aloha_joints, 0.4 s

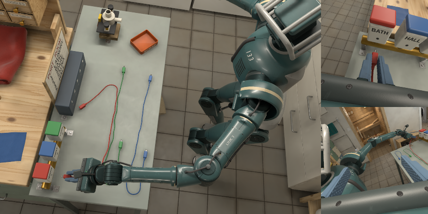R joints 66 31 -9 119 -58 79 5, 303 -81 1304, -14 98 -17, 98 11 -17, 110. L joints 86 73 -93 57 -83 32 -7, 603 655 981, 77 17 -62, 21 -98 -1, 13. Torso joints 373. Base. Camera 319 807 2098, 5 -43 -90, -95 -31 9
[1.501, 1.266, -1.616, 0.990, -1.443, 0.563, -0.117, 0.12, 1.152, 0.535, -0.155, 2.072, -1.010, 1.378, 0.086, 1.00, 0.373, 0.000, 0.000, 0.000]

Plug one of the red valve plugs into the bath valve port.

[1.487, 1.181, -1.586, 0.857, -1.382, 0.584, -0.203, 0.00, 1.152, 0.534, -0.155, 2.072, -1.009, 1.378, 0.086, 1.00, 0.373, 0.000, 0.000, 0.000]
